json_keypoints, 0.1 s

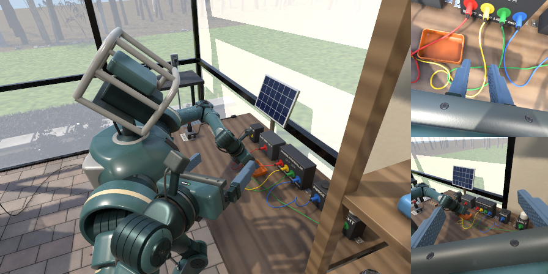R 273 -206 1283, 52 85 -7, 84 -50 18, 110. L 425 245 925, 60 23 -77, 34 -94 -1, 28. Base. Camera 265 -578 1575, -4 85 -52, 100 1 -6
{"right": {"points": [210.6, -307.8, 1291.7, 218.5, -173.1, 1271.7, 328.2, -238.7, 1295.0]}, "left": {"points": [352.9, 217.9, 1016.4, 433.2, 223.1, 924.3, 416.9, 267.8, 924.8]}, "base": [0.0, 0.0, 0.000]}

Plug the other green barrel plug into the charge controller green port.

{"done": true}
